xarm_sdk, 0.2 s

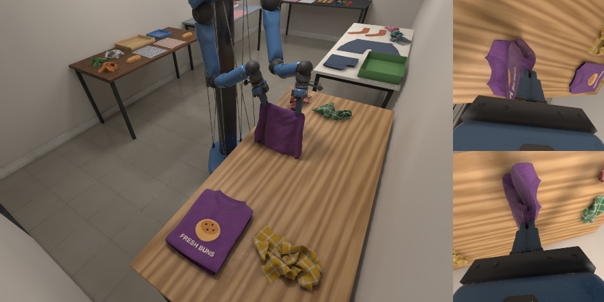R 432 -35 1087, 19 30 -93, -52 84 17, 5. L 594 66 1087, 25 -20 -95, 46 -83 30, 4. Base. Camera 1348 -753 1798, -65 33 -68, 48 88 -4
right.set_servo_cartesian([431.5, -34.9, 1087.2, 169.8, 18.3, -151.3])
right.set_gripper_position(43)
left.set_servo_cartesian([594.4, 66.4, 1086.8, 162.6, -7.0, 31.3])
left.set_gripper_position(36)
base.move(0.0, 0.0, 0.0)

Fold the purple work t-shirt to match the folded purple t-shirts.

right.set_servo_cartesian([422.2, -21.3, 1087.0, 169.6, 18.3, -151.4])
right.set_gripper_position(0)
left.set_servo_cartesian([585.7, 79.4, 1086.5, 162.6, -7.0, 31.2])
left.set_gripper_position(0)
base.move(9.0, -12.5, 0.1)
